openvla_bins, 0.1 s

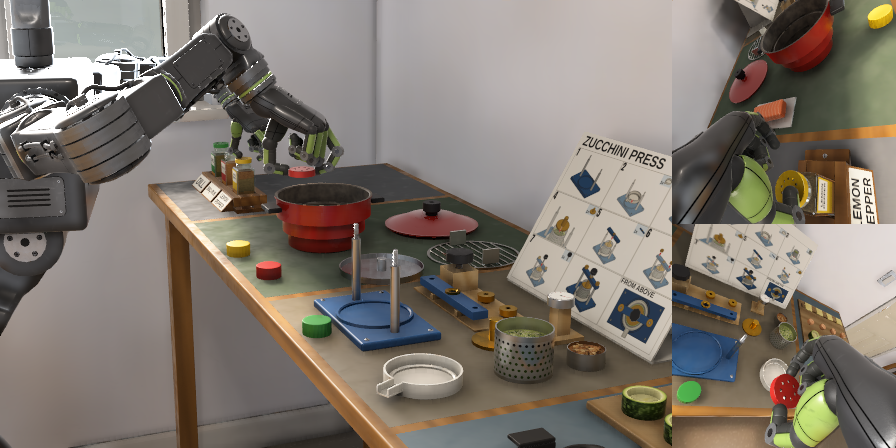R -49 -66 1510, 2 96 26, 100 0 -6, 20, tips 16 22 106, 17 71 107, 7 44 64, -10 41 57, -22 41 52. L -198 -145 2423, 2 96 27, -79 -15 59, 30, tips 16 -16 107, 16 -78 107, 6 -43 74, -10 -40 66, -21 -39 60. Base. Camera 611, -1 -96 -27

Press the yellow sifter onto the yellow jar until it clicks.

128 128 128 128 128 128 13 128 128 128 128 128 128 128 128 128 128 128 128 128 128 128 127 126 129 128 128 128 78 128 128 128 128 128 128 128 128 128 128 128 128 128 128 128 128 128 128
